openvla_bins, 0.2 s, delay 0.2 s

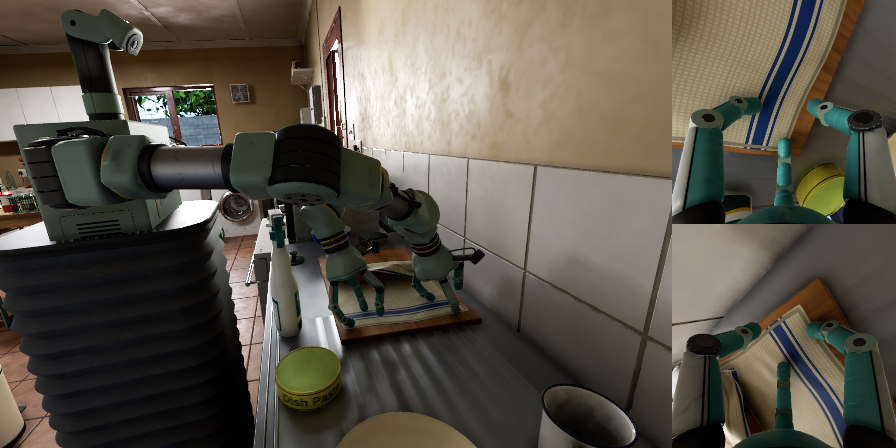R 254 165 719, 43 78 45, -73 60 -32, 59, tips 0 -38 147, 33 18 146, -32 18 146. L 60 191 683, 37 92 8, 79 -27 -55, 59, tips 0 38 147, 33 -17 146, -32 -17 146. Base. Camera 407, -7 -96 -27

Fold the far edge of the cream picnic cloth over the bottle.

127 126 132 128 128 128 108 128 128 128 128 128 128 128 128 128 128 128 128 128 128 128 110 128 128 128 128 128 128 128 128 128 128 128 128
